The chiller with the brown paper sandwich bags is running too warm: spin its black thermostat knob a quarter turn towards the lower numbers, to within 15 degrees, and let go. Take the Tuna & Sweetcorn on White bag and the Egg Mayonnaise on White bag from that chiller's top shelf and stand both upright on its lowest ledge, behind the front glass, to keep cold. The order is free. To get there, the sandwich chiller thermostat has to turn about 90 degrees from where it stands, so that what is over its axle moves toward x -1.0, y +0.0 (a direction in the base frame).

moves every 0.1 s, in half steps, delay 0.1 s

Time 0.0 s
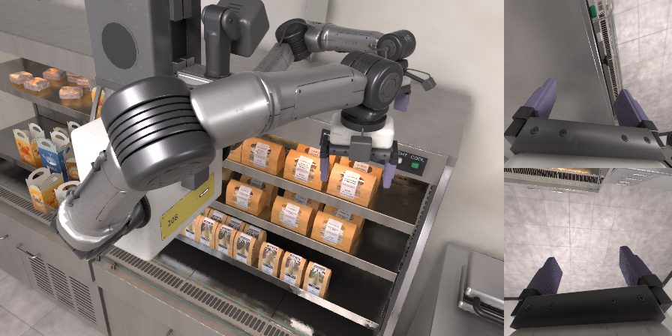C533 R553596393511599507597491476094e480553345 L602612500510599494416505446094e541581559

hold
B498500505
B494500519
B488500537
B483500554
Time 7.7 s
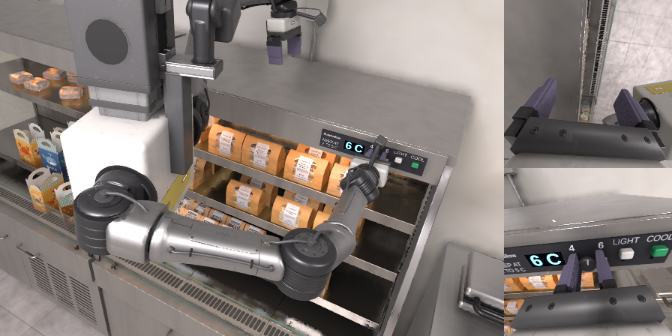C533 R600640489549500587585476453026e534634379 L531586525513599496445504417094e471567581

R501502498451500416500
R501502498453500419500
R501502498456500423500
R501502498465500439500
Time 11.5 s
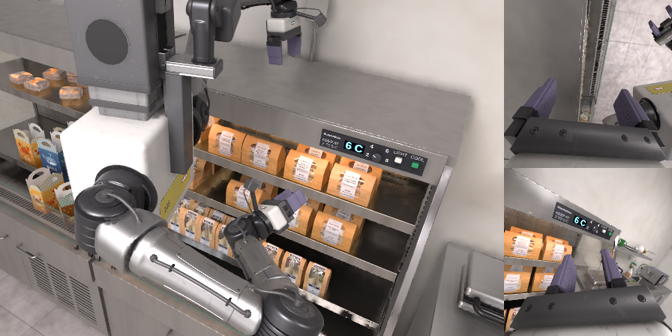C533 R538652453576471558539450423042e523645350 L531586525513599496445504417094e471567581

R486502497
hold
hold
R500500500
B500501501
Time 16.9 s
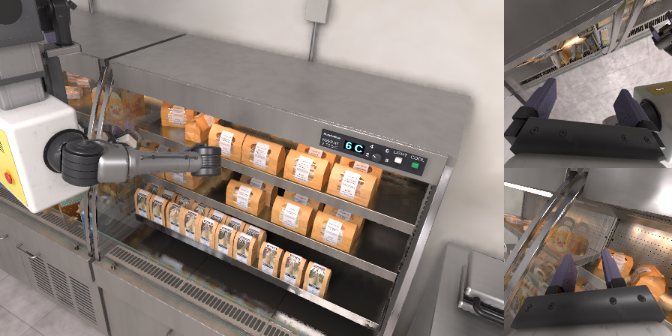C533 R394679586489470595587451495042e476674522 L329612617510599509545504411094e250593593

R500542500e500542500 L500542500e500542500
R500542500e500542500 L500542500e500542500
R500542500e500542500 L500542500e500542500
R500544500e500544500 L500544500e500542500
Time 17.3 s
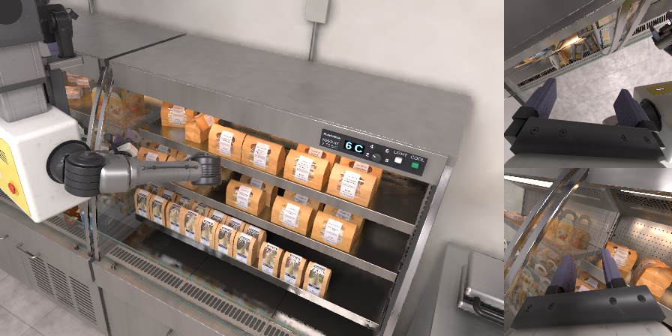C533 R394689586489470595587451495042e476683522 L329622617510599509545504411094e250602593

R500542500e500542500 L500542500e500542500
R500540500e500540500 L500540500e501542498
R500542500e500542500 L500540500e500542500
R500542500e500542500 L500542500e500542500
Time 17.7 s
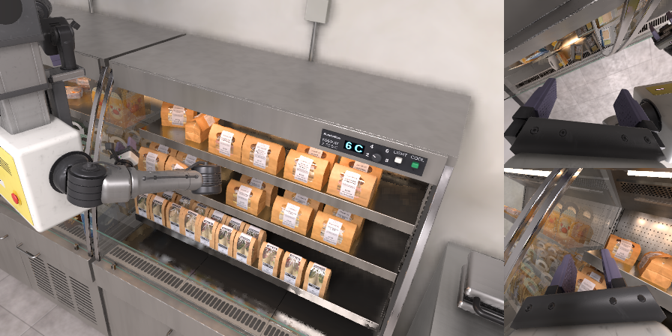C533 R394696586489470595587451495042e476691522 L329630617510599509545504411094e250611593

R500542500e500542500 L500542500e500542500
R500538500e502540501 L500538500e501542498
R500530500e501534503 L500530500e504538497
R500518500e501522503 L500520500e502524497
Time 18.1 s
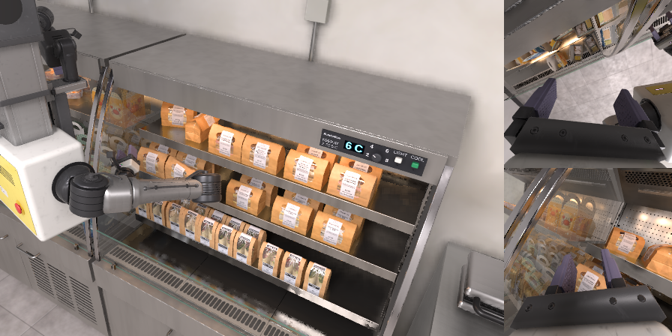C533 R394705586489470595587451495042e476700522 L329638617510599509545504411094e250619593

Le501510498
R500502500
hold
hold
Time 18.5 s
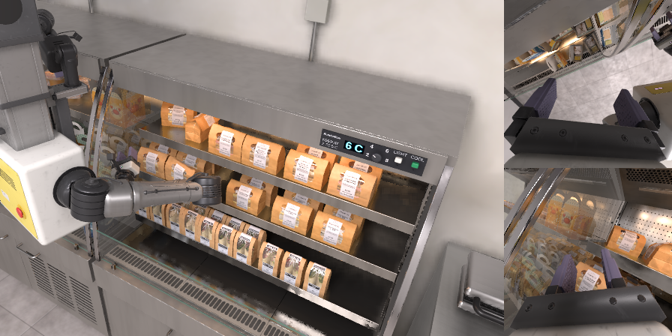C533 R394705586489470595587451495042e476701522 L329639617510599509545504411094e250621593

hold
R508496502499502502504
R519492506497506505515
R539484512492510510500
R555478517488514514531
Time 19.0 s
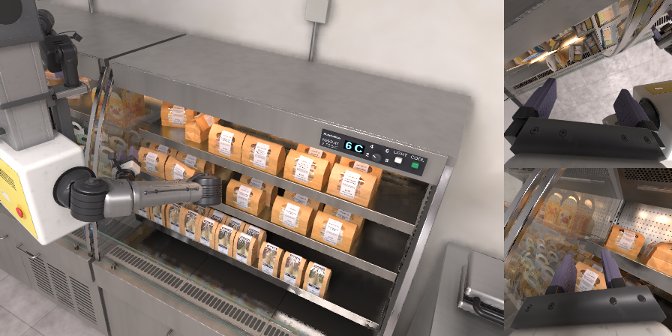C533 R398704587493472596588454493050e478700520 L329639617510599509545504411094e250621593

R572470522485520519500
R584466526483524523528e524460472
R587466525482524524500
R584468521480524523516
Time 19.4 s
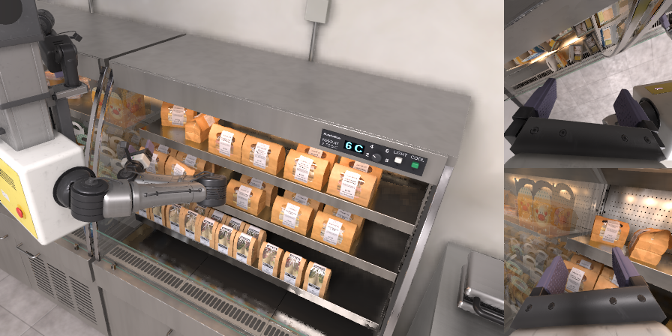C533 R412698591509482598592464485082e483692515 L329639617510599509545504411094e250621593

R575476514479524525500
R564484508479522525500
R555492501478520527500
R548498497478520527500
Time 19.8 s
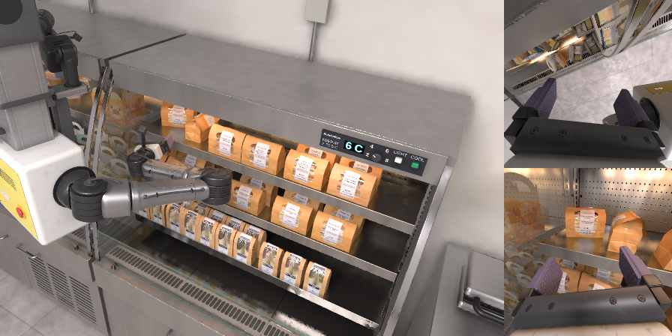C533 R428693594528502596594480473093e486686510 L329639617510599509545504411094e250621593

R544500495478520527500
R544502495478520527500
R544502495478520527500
R542502498479518525500
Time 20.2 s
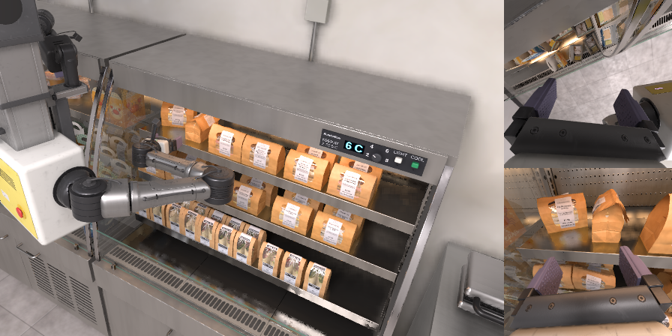C533 R437693593538523589592493462093e487683507 L329639617510599509545504411094e250621593

R542500514481514522500
R545500530486512517500
R543500542491508511500
R535502544494504506500
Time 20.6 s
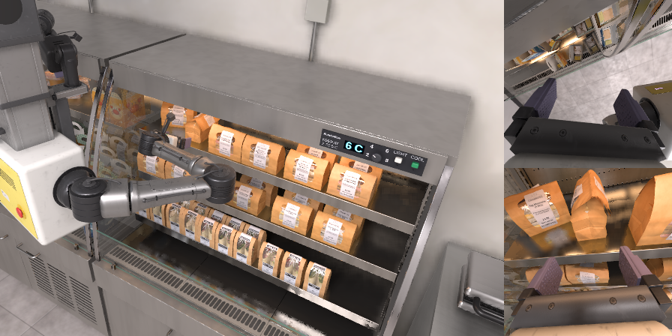C533 R446693598542538583589500455093e488681506 L329639617510599509545504411094e250621593

R524500539
R516500529
hold
hold
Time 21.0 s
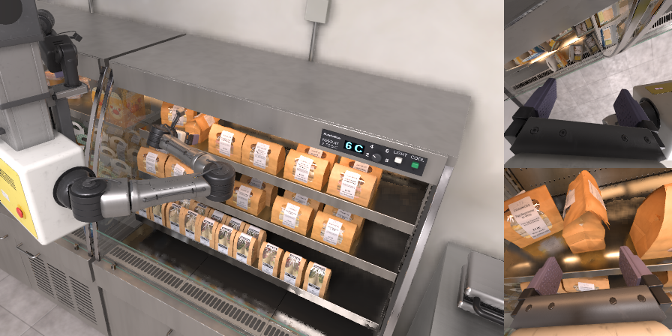C533 R450693604542539582589500454093e487681508 L329639617510599509545504411094e250621593

hold
hold
hold
R505502507
R510504515
